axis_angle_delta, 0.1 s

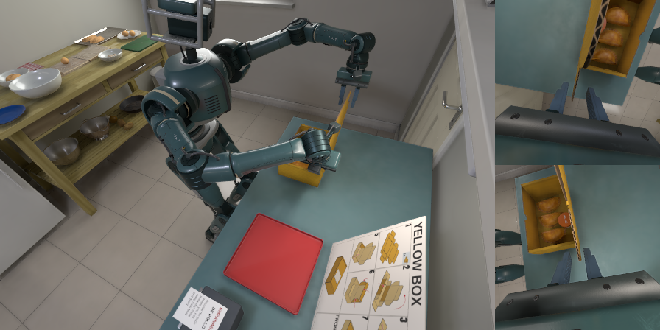R 572 -140 172, 2 54 -84, 100 -1 2, 25. L 577 186 203, 1 -15 -99, -100 3 -1, 34. Base. Camera 649 -699 755, -36 58 -73, 89 46 -7

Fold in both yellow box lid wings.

right position: 0.0 0.0 0.0; rotation: 0.11 -0.78 -0.62 0.1; gripper: 0.0
left position: 0.0 -0.1 -0.9; rotation: -0.55 -0.84 0.02 0.1
base: 0.0 0.0 0.0
